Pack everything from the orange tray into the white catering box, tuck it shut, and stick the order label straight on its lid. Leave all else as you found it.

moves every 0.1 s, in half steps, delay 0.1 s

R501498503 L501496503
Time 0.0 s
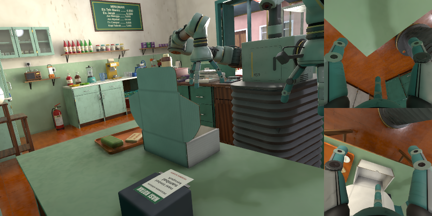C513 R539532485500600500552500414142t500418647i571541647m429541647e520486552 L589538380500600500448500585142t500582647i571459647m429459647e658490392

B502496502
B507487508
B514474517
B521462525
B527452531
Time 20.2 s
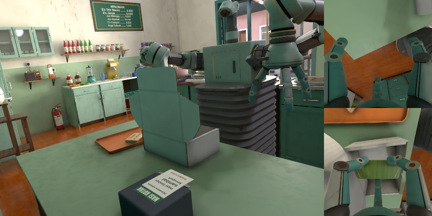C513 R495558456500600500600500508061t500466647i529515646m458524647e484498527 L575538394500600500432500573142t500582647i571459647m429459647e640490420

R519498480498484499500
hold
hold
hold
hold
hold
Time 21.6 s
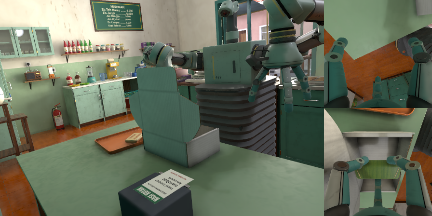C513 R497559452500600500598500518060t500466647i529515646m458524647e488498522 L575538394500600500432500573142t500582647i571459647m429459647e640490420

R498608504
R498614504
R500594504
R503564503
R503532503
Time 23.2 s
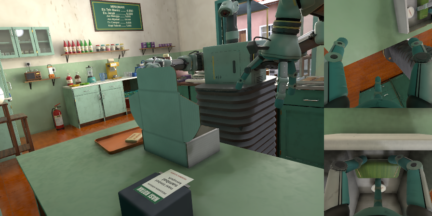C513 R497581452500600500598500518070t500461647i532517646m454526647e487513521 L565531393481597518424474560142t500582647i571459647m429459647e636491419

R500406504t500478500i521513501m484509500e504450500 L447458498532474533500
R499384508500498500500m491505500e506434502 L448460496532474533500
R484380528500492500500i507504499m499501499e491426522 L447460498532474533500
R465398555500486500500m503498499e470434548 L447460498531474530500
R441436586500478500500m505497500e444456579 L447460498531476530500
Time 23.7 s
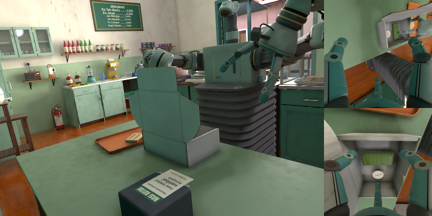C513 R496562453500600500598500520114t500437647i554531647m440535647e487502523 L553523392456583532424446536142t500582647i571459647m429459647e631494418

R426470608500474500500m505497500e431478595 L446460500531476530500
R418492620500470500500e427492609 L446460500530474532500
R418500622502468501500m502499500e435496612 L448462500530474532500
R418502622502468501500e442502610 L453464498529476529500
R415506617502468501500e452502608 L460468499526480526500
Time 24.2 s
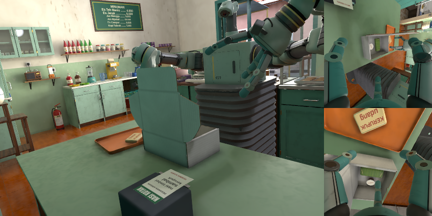C513 R480557475499600500592501539111t500437647i555531647m445532647e473496543 L541515391433563539434425509142t500582647i571459647m429459647e628499416

R407522594501466498500 L468474498520484519500
R399540562501464498500 L477482504514488514500
R405556522500466500500 L488488504
R418558488500472500500
R441550476499480502500
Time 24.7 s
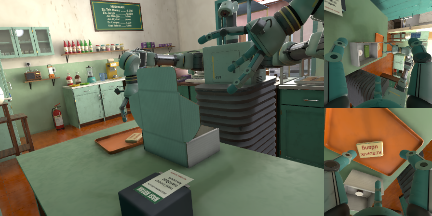C513 R461563489500600500580500560111t500437647i555531647m445532647e466498560 L535510391423550539443418494142t500582647i571459647m429459647e628504416

R460536475499486502500
R477518486499492502500
hold
R497500501
R501498503
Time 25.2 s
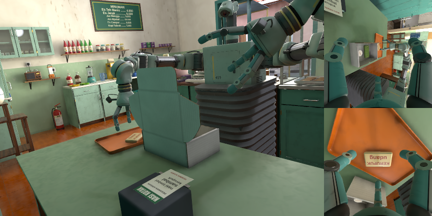C513 R454570485500600500575500566111t500437647i555531647m445532647e467503555 L535510390423550538444418494142t500582647i571459647m429459647e628504416

hold
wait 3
L499494508
hold
L501494509
hold
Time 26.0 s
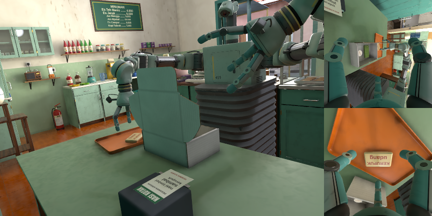C513 R454570485500600500575500566111t500437647i555531647m445532647e467503555 L535510391423550539444418494142t500582647i571459647m429459647e628504416

hold
hold
R501518503t500501500i498499500m501499500 Lt500498500i498501500m502501500
R500536504t500504500i495498500m504497500 Lt500490500i491505500m509505500
R500554504 Lt500488500i490506500m510506500
R500558504t500504500i495498500m504498500 Lt500489500i490506500m510506500
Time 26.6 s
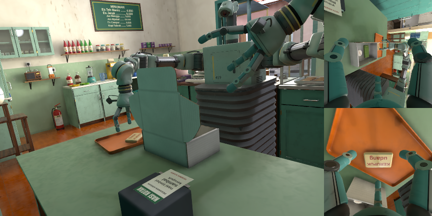C513 R454572485500600500575500566108t500438647i553531646m446531647e467504555 L535510391423550538444418494141t500579647i568461647m432461647e628504416

R501552503i495497500m505498500 Lt500492500i491505500m509505500
R501542503t500502500m505498500 Lt500494500i490506500m510506500
R501528503500500500500t500502500i496497500m504497500 Lt500495500i490506500m510506500
R501518503t500503500i496497500m504497500 Lt500495500i490505500m510505500
Rt500503500i496497500m504497500 Lt500494500i490506500m510506500
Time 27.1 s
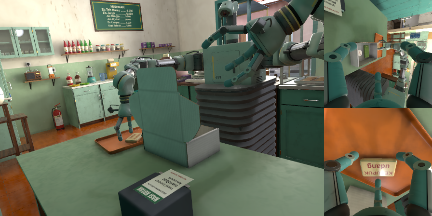C513 R454582485500600500575500566095t500442647i547527646m453528647e466511554 L535510391423550539444418494107t500564647i552470647m448470647e628504416

Rt500504500i495497500m505498500 Lt500492500i490506500m510506500
Rt500504500i495498500m505498500 Lt500491500i490506500m510506500
Ri495498500m505498500 Lt500491500i490506500m510506500
Rt500504500i496498500m504497500 Lt500491500i490506500m510506500
Rt500505500i496497500m500499500 Lt500492500i489506500m511506500
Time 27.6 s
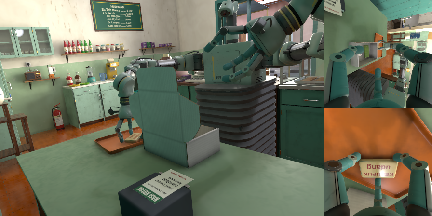C513 R454584485500600500575500566082t500448647i541523646m458524647e467512554 L535510391423550538444418494078t500553647i538478647m462478647e628504416

Rt500511500i501500500 Lt500489500i489506500m511506500
Rt500512500i501501500 Lt500488500i490506500m510506500
Rt500512500m501500500 Lt500488500i495503500m505503500
Rt500500499i495498500m505497500 Lt500487500i497502500m503502500
Rt500499499i490495499m510494499 Lt500498499i496502499m504502499
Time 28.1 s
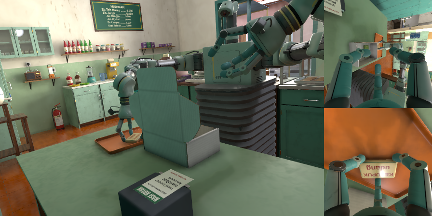C513 R454584485500600500575500566075t500459647i540523647m457525647e467512554 L535510391423550538444418494046t500537647i524486647m476486647e628504416

Rt500499499m511493499 Lt500496498i492504497m508504497
R500494504t500504499i491496498m512494498 L498498506503498499500t500495500i499500500m501500500
R500486504t500505499i493499499 L495498507508496497500t500494499i497502499m503502499
R500466504500502500500m509496499 L493500508516490492500t500494499i496502498m504502498
R504432506i494501500 L487500510525484486500t500501500i502499500m498499500
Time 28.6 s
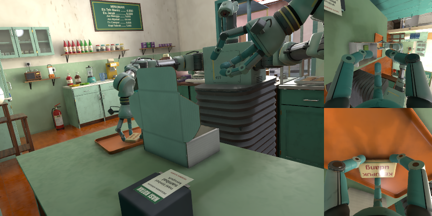C513 R454583485500600500575500566068t500459646i536518646m460522646e466511554 L535510391423550539443418492033t500527646i520488646m480488646e628504416

R516402513500506500500t500503500m508495499 L485502511533478483500t500500501i504498501m496498501
R541390527500512500500 L481502514537476483500
R568396534500522500500 L481502514538474481500
R590412524500530500500 L479502513538474481500
R599434495500534500500 L479502513538474481500
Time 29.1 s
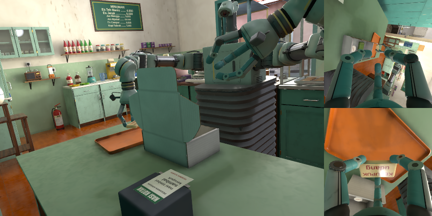C513 R459566488500600500579500561066t500460646i534519646m461521646e466501559 L532511392422550539438429466035t500526647i522487646m478487646e627504416

R595460452501534498500i494497499m507497499 L479502513538476481500
R590482418501532498500 L480504511538476481500
R586494397501530498500 L480504511539476479500
R581500391500530500500 L480502511541474480500
R581500393498530499500t500505500i493497499m510495499 L481502514538474481500
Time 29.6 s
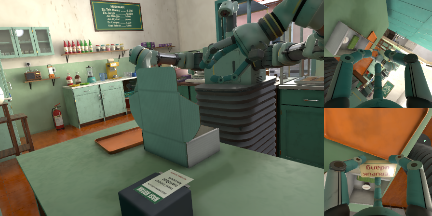C513 R478558478500600500591500541064t500461646i532517646m462521646e470496549 L527512394422550539438451438036t500526647i522487646m478487646e624504416

R577500397498528499500 L481500514538474481500
R571500406498526499500 L481502514538476481500
R559500420500522500500t500504499 L481502514538476481500
R544500440500516500500 L479502513538474481500
R529498462497512501500i495500499 L481502514539474479500
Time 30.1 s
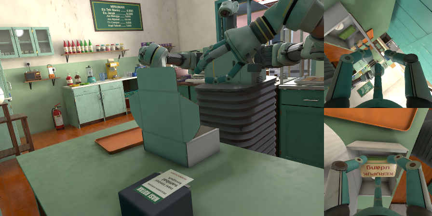C513 R493558457500600501597500522060t500463647i531515646m463521647e484498527 L523513396422550539446480418036t500526647i522487646m478487646e622505416

R516498483497506501500 L481502514539474479500
L481502516538476481500
L479502515538476481500
L479502513538476481500
L480502511540474482500
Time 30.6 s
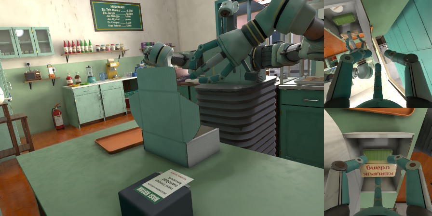C513 R497559452500600500598500517059t500463646i530515646m463521647e488498522 L519515398423550539461511408036t500526647i522487646m478487646e620505416

L482502512540474482500
L481502514538474481500
L481502514539476479500
R500496504 L481502514539476479500
L482502512538476481500
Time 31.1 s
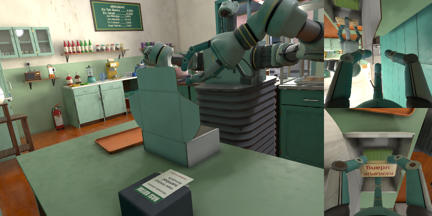C513 R497559452500600500598500518059t500463646i530515646m463521647e488498522 L515516400422550539482540410036t500526647i522487646m478487646e617505416

L483502510533478483500
L485502511528480485500
L489500511522486489500
L494498508514490493500
L498498506
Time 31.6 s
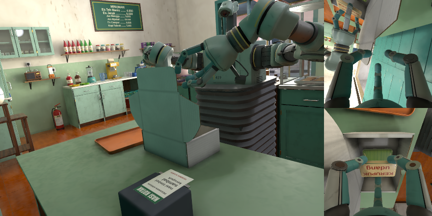C513 R497558452500600500598500518059t500463646i530515646m463521647e488498522 L512517401422550538501562421036t500526647i522487646m478487646e615504416

L498498504503498499500
hold
Rm508496498
hold
R500500504
R501524503
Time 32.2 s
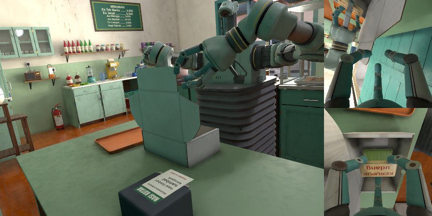C513 R497558452500600500598500518059t500463646i530515646m464521647e488498522 L511517401422550539503564423036t500526647i522487646m478487646e615504416

R501556503i494500499
R501582503
R500592504
R500576504
R500556504t500502500
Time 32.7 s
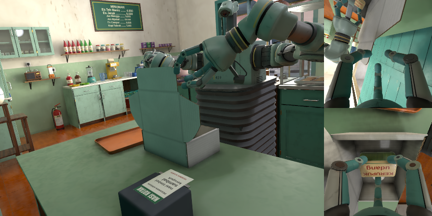C513 R497570452500600500598500518059t500464646i530515646m464521646e488505522 L511517401422550539503564423036t500526647i522487646m478487646e615505416

R500528504
R501512503 L502496505
hold
R501498503t500502499
hold
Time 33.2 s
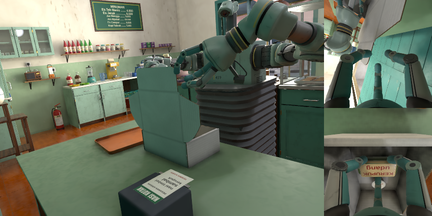C513 R497577452500600500598500517059t500463646i530515646m464521646e487510522 L511517401422550539503564423036t500526647i522487646m478487646e615504416

hold
Rt500501500i497500499m505498499
Rt500500501i499500500m501500500
Rt500499500i501501500m499501500
Rt500497500i502502500m498501500
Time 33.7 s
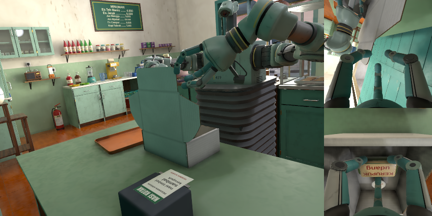C513 R497577452500600500598500518060t500463646i530515646m463521646e487510522 L511517401422550539503564423036t500526647i522487646m478487646e615505416

Rt500496500i503502500m497501500
Rt500493500i508505500m495503500
Rt500491500i510507500m492505500
Ri509507500m494503500
Rm499501500
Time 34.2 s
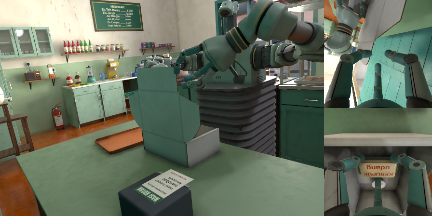C513 R497577452500600500598500518078t500454646i539521646m456526647e487510522 L511517401422550539503564423036t500526647i522487646m478487646e615505416

Rt500498500i502502500m503498500
R500488504 L496496509
R500464504 L486496523
R500432504500498500500 L477496536
R497398507 L469498544
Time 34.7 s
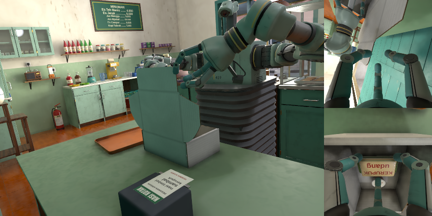C513 R497575452500600500598500517082t500451646i542524646m457525647e487509522 L510517403422550539503564423036t500526647i522487646m478487646e614505416

R488386519497490501500 L469498544
R471398544491480505500 L474498537495504502500
R455424568488466508500 L479496526482512508500
R444454585485458511500e427482600 L485496515463526517500
R443470587483456510500e429494605 L490496509443540529500
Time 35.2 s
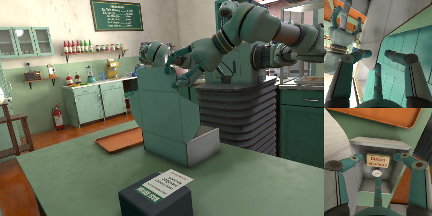C513 R492556458497600495595504530082t500451646i542524646m457525647e483496529 L504517410423550539499560420036t500526647i522487646m478487646e612505417

R447478578482454512500 L500498506429550540500
R452476565482454512500 L509498510425550547500
R460472551482454512500 L522500520427540552500
R467468538482454512500 L531500530432530556500
R473466530482454512500 L537506537434524561500e585558492
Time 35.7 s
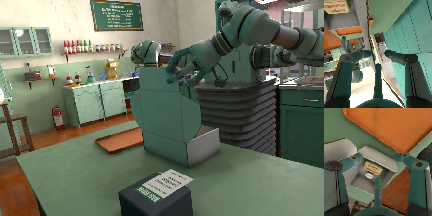C513 R481551472493598481580517557081t500451646i542524646m457524647e470494550 L505517412421546539461511409037t500526647i522486646m477488646e613508416

R476462522482454512500 L538512539432520565500e586566496
R476462516483456510500 L536518539430518564500i501504500m502496500e577574501
R477460510483456510500 L533526535429516564500m503496500
R478462506483456510500 L528532533427512563500
R481462505482454512500 L523536529426510565500i502506500
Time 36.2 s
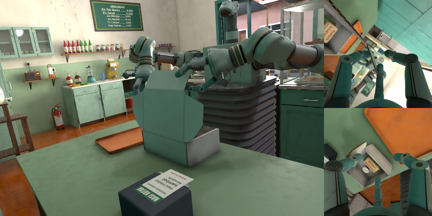C513 R476543475494594466556532577081t500451646i542524646m457524647e466493563 L512518418409526534458450424038t500526647i522484646m473492646e630521416

R481460503482454512500 L520538525428506566500i502506500m505495500
R481458503482454512500 L515538521430504564500i501505500m506494500
R481458503482454512500 L512540518434500566500m506494501
R481460505482456512500 L507538514440500566500m506493501
R481460503482454512500 L505536509446498564500i498502500m505492501
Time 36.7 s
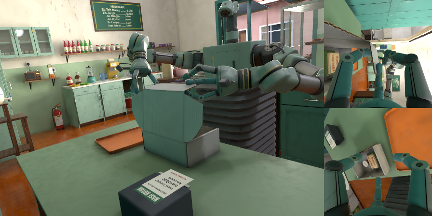C513 R472535475499588453525545585081t500451646i542524646m457524647e464494571 L516525422405499531489408462036t500526647i525489647m477490646e638541420

R481462503482456512500 L502530505455498557500m504492500
R484462502483460510500 L501524503464498546500i496501499
R488468504486466507500 L499516502476498531500m502495499
R490476503489474506500 L499508502486500518500i495502498m501495500
R495482502492482503500 Li495502498m500496500
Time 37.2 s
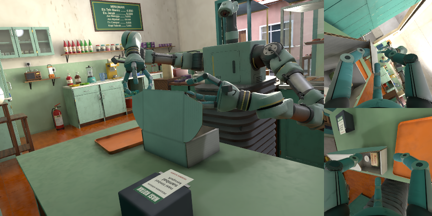C513 R469528474508583444497556583081t500451646i542524646m458524647e463495576 L517530423409476534521403489037t500526647i525487648m480485647e632564431

Li495502498
Li495502498m500497500
Li495502498m500498500
Li495502498
Lm499498500
Rt500503500i497499500m502499500 L501496503m499498500
R496498498t500511500i490495500m509495500 L499488502513500484500m499498500
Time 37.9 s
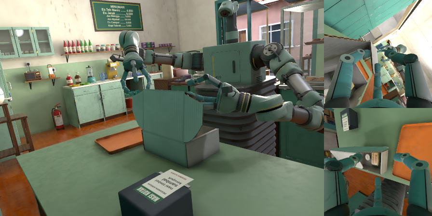C513 R469526474510581443492558581081t500451646i542524646m458524647e463495577 L516530423410475535523403490036t500526647i522487646m479486647e631566432

R492500493t500512500i489494500m510494500 L497474501530500463500m500498500
R490502487t500512500i490494500m510494500 L494462500548500442500
R490502487t500512500i490494500m511494500 L491456496560500432500
R490502487t500511500i490494500m511494500 L487454488572498426500i498502500m500499501
R488500487t500503499i496498499m505497498 L483456482583496424500i499502500
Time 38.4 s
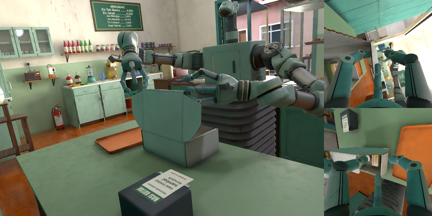C513 R467527472510581443492558581054t500466646i530517646m469518647e463496575 L515527422405492532497405469036t500526647i521487646m478486646e636550423

R488502487t500512496i484491494m516491494 L482462480596494425500
R487502484t500502499i498499499m503498499 L483472482608488432500
R489502485t500511497i487493495m513492495 L490482483614484439500i500501500
R489502485t500497502i504503503m496502503 L499490482612480444500i501499500m500501499
R489500485t500504500i495497499m505497499 L516494472589482457500i502499500
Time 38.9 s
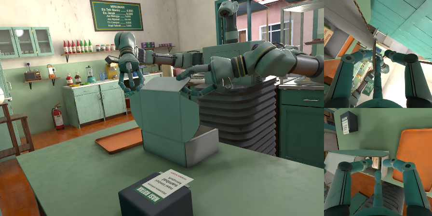C513 R464528469510581443492558581027t500477644i518511644m482511644e463496571 L512521418407518532463457418035t500526647i520489646m478485647e633526416

R489500485t500494503i507504504m493504504 L535494456556488473500
R489500485m495503502 L541498448510502487500m500501500
R491500485 L530502452468522493500
R491500490 L515506463437538496500
R494500493 L503506471424546495500
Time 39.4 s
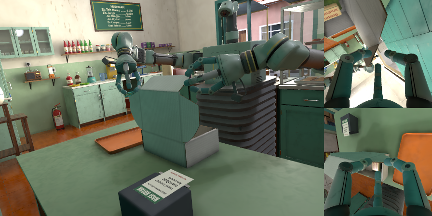C513 R462528465510581443492558581034t500474647i522513647m478512646e464496567 L517521410410526535462494408036t500526647i522488646m478487646e634521416

R494500498 L500508474418550494500
L501506477419550493500
L503508477419550493500
L503508477419550493500
L503508477418550494500
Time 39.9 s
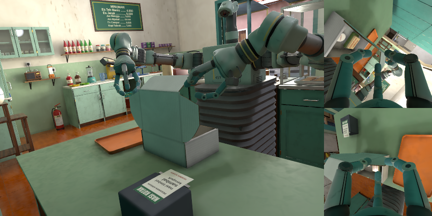C513 R461529464510581443492558581036t500474647i522513647m478513646e464496566 L518524403425552542434453441036t500526647i522488646m478487646e620511415

L503508477416550494500
L503508477421546493500
L501508481429542495500
L502506484441534495500
L502504490456526497500
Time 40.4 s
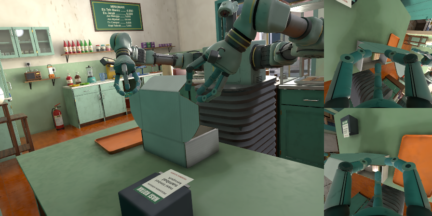C513 R461529464510581443492558581036t500474647i522513647m478513646e464496566 L519527398441576528421439499036t500526647i522488646m478487646e612501417

L502502494472516499500
L503500499486510498500
hold
hold
hold
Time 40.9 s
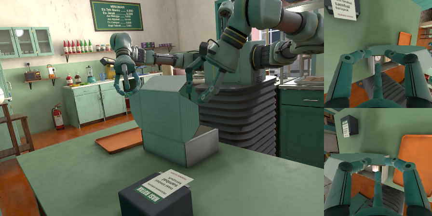C513 R461528464510581443492558581036t500474647i522513647m478513646e464496566 L519528396445581519421442522036t500526647i522488646m478487646e612498418

hold
R507512499499502502500t500506500i495497500m504498500 L491512511499500502500t500495500i496502500m504502500
R513526495 L480526518
R515538489499504502500t500506500m504498500 L476538522t500495500m504502500
R514540486t500506500i495497500m504498500 L478540523t500495500i496502500m504503500
R512534486t500506500i495497500m504498500 L484532519t500495500m504503500
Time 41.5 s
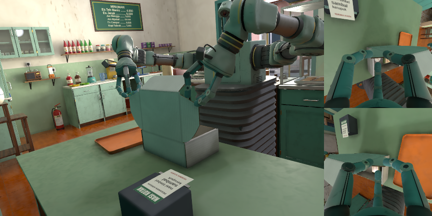C513 R462532463509581442492558581027t500479647i518511647m481511647e464498566 L517532397445581519422442522028t500521647i519489646m481489647e611500417

R513524490t500506500i495497500m504498500 L489524515t500495500i496502500m504503500
R509512495t500506500i495497500m504497500 L495512511t500495500i496502500m504502500
Rt500506500i495497500m504497500 Lt500495500m505502500
Rt500506500i495497500m504497500 L500500504t500495500i496502500m505502500
R503498503501502498500t500506500i495497500m505498500 L501498503502498501500t500495500i496502500m505503500
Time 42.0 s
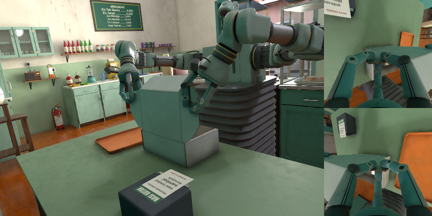C513 R464537460508581442493558581012t500488647i512507647m486508647e464501564 L514537400445581519422442522015t500514647i514492646m486492647e610503417

R508500507501512492500t500506500i495497500m505498500 L506500507510488497500t500495500i496502500m505503500
R513500510503524482500i495497499m501500499 L512500513518476494500t500495500i496502500m500501500
R518502514504534476500t500504497i495497497m504497497 L516502519523466492500t500499499i496502500
R521502513505538472500t500507495i491495494m508495495 L515502521525460491500t500500499i495502500m499500499
R523502512505540472500t500508494i489494492m511493494 L514502523528460490500i495503499
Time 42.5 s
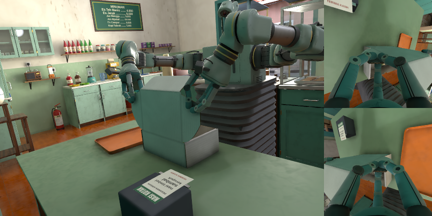C513 R465538462508581443506557582003t500494648i508504648m489507647e464501565 L515538401445581519419442509006t500508647i510494647m489494647e612504417

R525502508503540471500m510494495 L512500524528460490500i494502499
R526502506504538469500t500508496m509493495 L512500524530462491500t500499500i496501498m503502499
R526502504504538469500 L509502525530462491500t500495498i492502496m508505497
R525502502505538467500i488496494 L506502526531462489500t500492496i489505493m511508494
R526502500506538470500 L502502527529462488500m510508494
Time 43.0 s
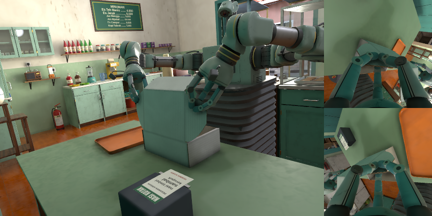C513 R470538463509581443540550577001t500494646i508503646m491507646e463503567 L518538405445581520417450475004t500508646i508498647m490493647e616505416

R527502498507538468500m507492496 L500502526529462488500t500493496i488503493e491494501
R526502494506538470500 L498502527529462488500e491496501
R527504492507538468500 L497502529529462486500
R525506491506538470500i488495494m507491495 L495504528529464486500i488503494
R523508490507538468500 L493506527531464487500
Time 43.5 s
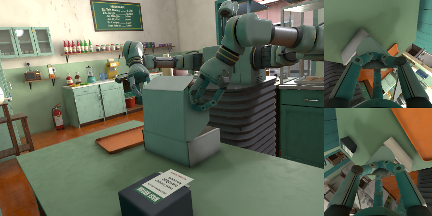C513 R474539463511582443569535564001t500495646i508503646m491507646e463504566 L519539409446581521425465444001t500507645i508499646m493493646e617505416

R521508491507538468500 L493506527531464489500
R519510490507538468500 L493508527531464487500
R517510490506538470500 L492508529529464486500
R515510489506538470500m509490494 L490510529528462485500
R515510491508538471500 L490510529527462487500
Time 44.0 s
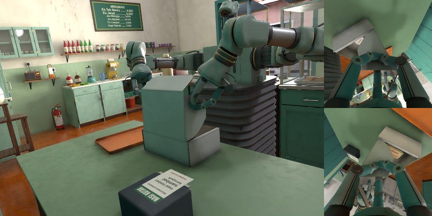C513 R479539462514581444589515543002t500494646i508502646m490508647e464506563 L518539413446581524442485420003t500508645i508499646m491492647e617505416

R520512493504538474500m511491493 L494512530525464491500t500493497
R526514500499536482500 L500516532519466497500m511509493
R535522510488526497500 L512524535505476509500
R537530520479514513500 L521532539491486522500
R540536525474504526500 L528538537479496530500
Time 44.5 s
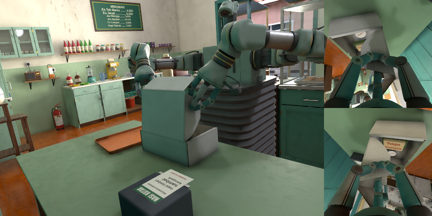C513 R482541461510580441598501518003t500494646i507503646m488509648e464509563 L518541417444580521465499407003t500508645i507499646m489491647e620507416

R536540528471498534500 L531542534473502534500
R533542524470494537500 L529544529470508537500
R528540522470490535500e496546535 L524544525470510535500
R520528515479492526500e496530526 L517534518479508526500
Re500518511 L506520511
